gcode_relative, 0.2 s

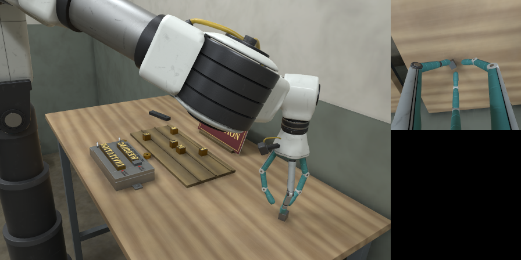R 537 -368 39, 0 0 -100, 62 79 0, 33, tips 0 -23 200, 20 12 200, -20 11 199. Base. Camera -25 -812 529, 51 76 -40, 84 -54 3

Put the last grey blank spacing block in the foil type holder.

G91 G1 X-0.4 Y-0.6 Z-9.1 A0.0 B0.0 C-0.5 S33.7
